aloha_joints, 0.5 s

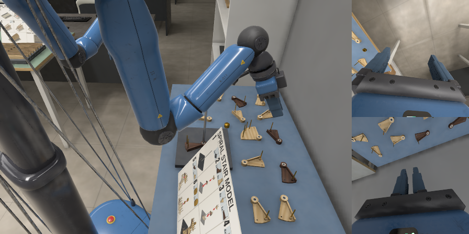R joints 27 1 129 -19 -107 33, 393 -456 1109, 17 -44 -88, 94 34 1, 16. L joints 18 18 90 0 -108 -18, 516 359 998, 0 0 -100, 0 100 0, 94. Torso joints 831. Base. Camera -225 -547 1544, 62 46 -64, 59 -81 -2
[0.319, 0.307, 1.572, 0.001, -1.879, -0.319, 1.00, 0.478, 0.014, 2.246, -0.332, -1.868, 0.583, 0.17, 0.831, 0.000, 0.000, 0.000]

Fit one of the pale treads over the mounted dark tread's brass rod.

[0.320, 0.306, 1.573, 0.000, -1.879, -0.320, 1.00, 0.824, 0.095, 2.093, -0.101, -1.795, 0.834, 0.17, 0.831, 0.000, 0.000, 0.000]
